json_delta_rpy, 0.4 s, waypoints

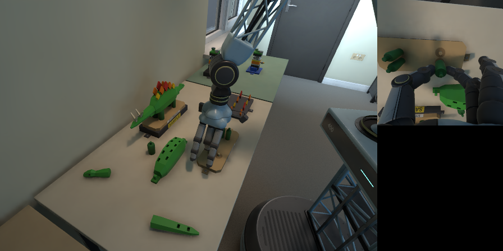R 552 -46 64, 2 5 -100, 35 93 6, 20, tips 0 -22 174, 30 98 176, 0 21 177, -30 98 176. Base. Camera 586 510 569, 8 -79 -61, -99 -12 2

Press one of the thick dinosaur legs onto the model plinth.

{"arm": {"position": {"x": -0.3, "y": 0.0, "z": -20.1}, "grip": 0.04, "thumb": {"thumb_x": 0.0, "thumb_y": 37.0, "thumb_z": -20.0}, "index": {"index_x": 0.0, "index_y": -0.1, "index_z": 0.1}, "middle": {"middle_x": 0.0, "middle_y": -56.1, "middle_z": -38.0}, "ring": {"ring_x": 0.0, "ring_y": -0.1, "ring_z": 0.1}}}
